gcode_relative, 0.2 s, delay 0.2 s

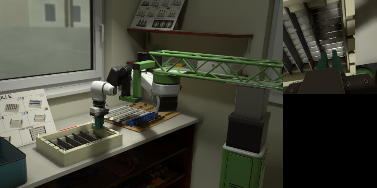R 674 117 97, 0 0 -100, -21 -98 0, 14. Base. Camera -322 1280 678, 51 -82 -25, -84 -54 3

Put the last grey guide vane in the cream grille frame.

G91 G1 X11.3 Y-47.5 Z5.0 A-0.2 B0.1 C-0.8 S14.2
